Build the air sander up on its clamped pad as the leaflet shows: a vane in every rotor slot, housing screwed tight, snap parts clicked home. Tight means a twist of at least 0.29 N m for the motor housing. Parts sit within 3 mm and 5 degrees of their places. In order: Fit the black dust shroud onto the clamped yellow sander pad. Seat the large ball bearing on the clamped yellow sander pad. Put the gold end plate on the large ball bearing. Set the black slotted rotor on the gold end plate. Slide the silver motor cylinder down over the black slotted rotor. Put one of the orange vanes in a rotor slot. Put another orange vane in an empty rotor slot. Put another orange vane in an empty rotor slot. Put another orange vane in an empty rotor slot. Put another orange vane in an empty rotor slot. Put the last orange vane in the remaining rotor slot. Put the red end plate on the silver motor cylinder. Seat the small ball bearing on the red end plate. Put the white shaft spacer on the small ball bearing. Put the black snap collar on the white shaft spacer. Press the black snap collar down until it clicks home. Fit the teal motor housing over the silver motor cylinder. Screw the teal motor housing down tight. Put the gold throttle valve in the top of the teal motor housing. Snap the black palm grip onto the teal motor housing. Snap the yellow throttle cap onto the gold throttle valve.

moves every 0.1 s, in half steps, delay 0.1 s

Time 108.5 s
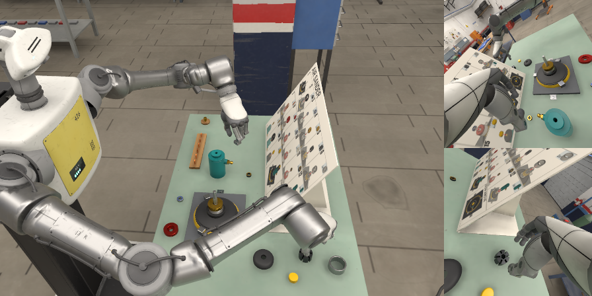C542 R554708385499600500563500577052t513516634i525585635m507584635r489544572e456660339 L503683471500600500455501589018t516475622i518428624m507453580r489457571e454673560

R498508499 L510504541502504500500i500502499m500500499r500500499
L505502521t500500501i500498501m500500501r500500501
L500498506t500499500i500499500
Li500498501
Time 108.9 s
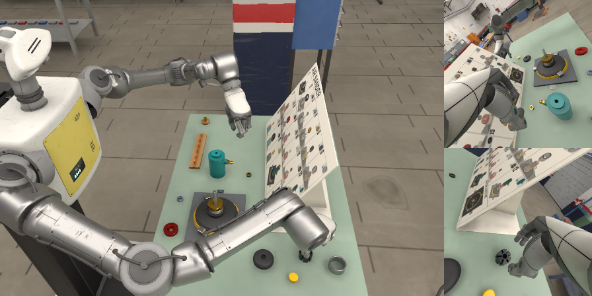C542 R555710385500600500563500577052t513516634i525585635m507584635r489544572e456661340 L505684479500600500458500591014t516472622i518429623m507453580r489457571e449673565

Lt500499500
hold
L498498499
hold
R497498497 L497498497
R497498495
L497498497
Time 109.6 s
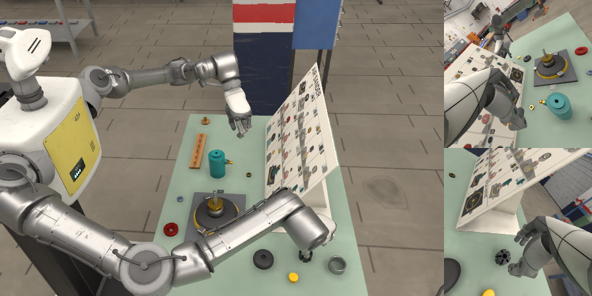C542 R555710385500600500564500577052t513516634i525585635m507584635r489544572e456661339 L505684479500600500457500590014t516471622i518428624m507453580r489457572e450672565

hold
hold
R491514504
R485532508
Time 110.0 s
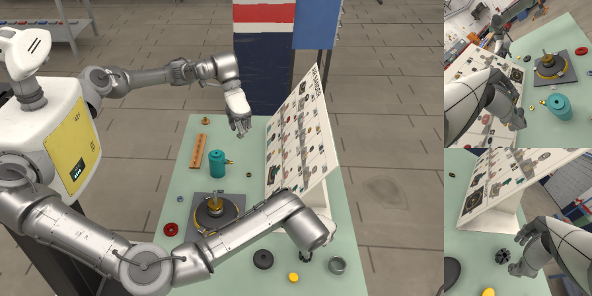C542 R555710384500600500564500577052t513516634i525585635m507584635r489544572e456661339 L505684478500600500457500590014t516471622i518428624m507453580r489457572e450673565

R485540506
R489536505
R491530504
R492524502
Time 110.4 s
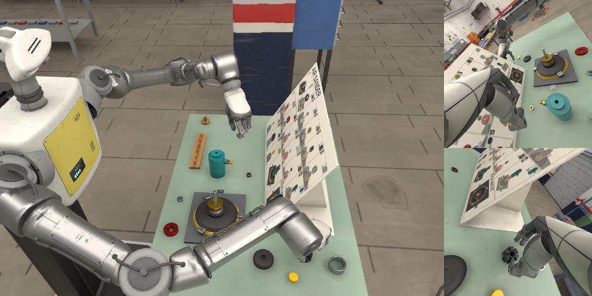C542 R552718386500600500564500577052t513516634i525585635m507584635r489544572e454665339 L505684478500600500457500590014t516471622i518428624m507453580r489457572e450673565

R494512501
R496504499
hold
R498498499t500502500i500498500m500498500
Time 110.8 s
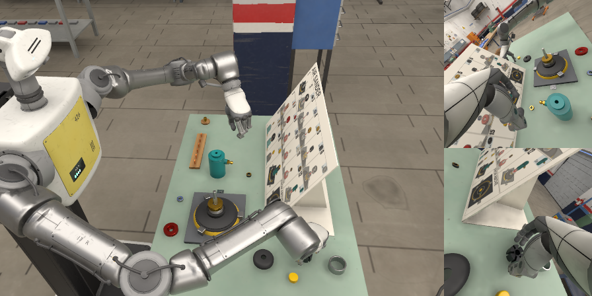C542 R552722386500600500563500577052t513516634i525585635m507584635r489544572e454668339 L505684478500600500457500590014t516471622i518428624m507453580r489457572e450673565

Rt501505500i500495500m500495500
Rt501509500i500492500m500492500
Rt502510500i500490500m500490500
Rt500501500i500499500m500499500
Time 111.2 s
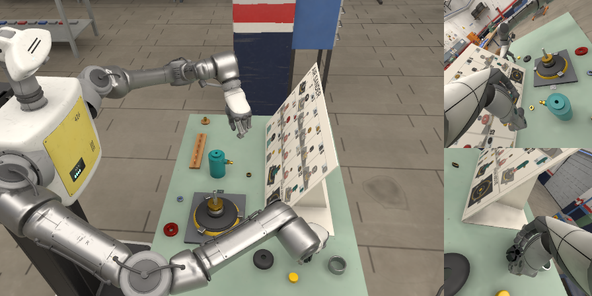C542 R552722386500600500564500577045t513520634i525581635m507581635r489544572e454668339 L505684478500600500457500590014t516471622i518428624m507453580r489457572e450673565

Rt500503499i500499499m500499499r500500499
Rt500508498i500498499m500497498r500500497
Rt501515497i499492499m500492498r500500497
Rt501513497r500500497
